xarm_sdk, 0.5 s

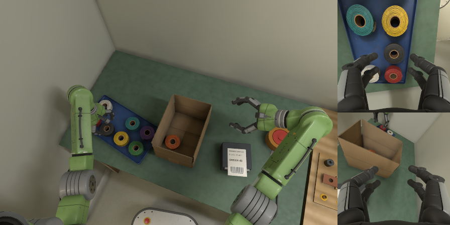R 577 -259 1114, 26 79 -56, 90 0 43, 66, tips 19 -41 147, 18 41 147, -18 41 147, -18 -41 146. L 527 312 948, 0 0 -100, -91 41 0, 71, tips 19 43 147, 18 -43 147, -18 -43 147, -18 43 147. Base. Camera 190 -119 1901, 41 13 -90, 16 -98 -6
right.set_servo_cartesian([577.1, -259.3, 1113.5, 142.6, -45.5, 118.6])
right.set_gripper_position(446)
right.move_thumb(18.5, -41.4, 146.6)
right.move_index(18.4, 40.8, 146.8)
right.move_middle(-18.4, 41.1, 146.8)
right.move_ring(-18.4, -40.7, 146.4)
left.set_servo_cartesian([527.1, 311.8, 948.3, -180.0, 0.0, -114.3])
left.set_gripper_position(475)
left.move_thumb(18.6, 43.2, 146.7)
left.move_index(18.4, -43.3, 146.9)
left.move_middle(-18.4, -43.4, 146.8)
left.move_ring(-18.4, 43.1, 146.6)
base.move(0.0, 0.0, 0.0)

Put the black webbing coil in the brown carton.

right.set_servo_cartesian([577.3, -259.1, 1113.5, 142.6, -45.6, 118.6])
right.set_gripper_position(448)
right.move_thumb(18.5, -41.5, 146.7)
right.move_index(18.4, 41.2, 146.9)
right.move_middle(-18.4, 41.5, 147.0)
right.move_ring(-18.4, -40.8, 146.4)
left.set_servo_cartesian([525.8, 312.6, 917.4, -179.9, 0.0, -114.2])
left.set_gripper_position(479)
left.move_thumb(18.6, 43.7, 146.7)
left.move_index(18.4, -43.8, 146.9)
left.move_middle(-18.4, -43.5, 146.8)
base.move(0.0, -0.1, 0.0)
